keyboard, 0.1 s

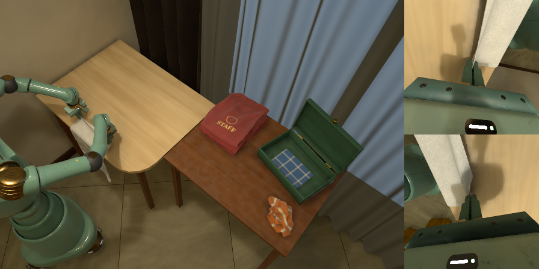R -499 1573 949, -5 100 3, 66 1 75, 2. L -697 1574 1119, -5 100 3, -66 -1 -75, 2. Base. Camera 1615, 1 84 54, 100 -2 0

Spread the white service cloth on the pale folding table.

R> d1 x2 L> d1 x1
